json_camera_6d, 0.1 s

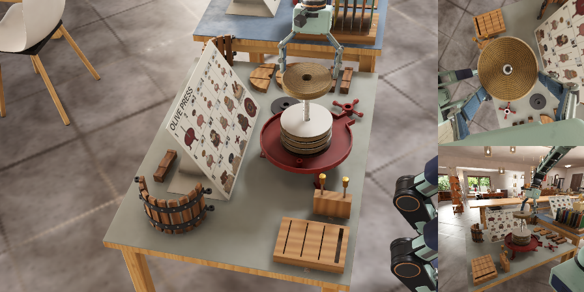R 245 -198 1572, 1 88 48, -96 -12 25, 128. Base. Camera 1274, -9 -72 -69
{"arm": {"position": [0.245, -0.198, 1.572], "rotation": [-0.280, 0.462, -0.842, -0.960, -0.124, 0.251], "gripper": 0.128}, "base": [0.000, 0.000, 0.000]}

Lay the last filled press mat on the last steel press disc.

{"arm": {"position": [0.246, -0.188, 1.582], "rotation": [-0.279, 0.459, -0.843, -0.960, -0.125, 0.249], "gripper": 0.119}, "base": [0.000, 0.000, 0.000]}
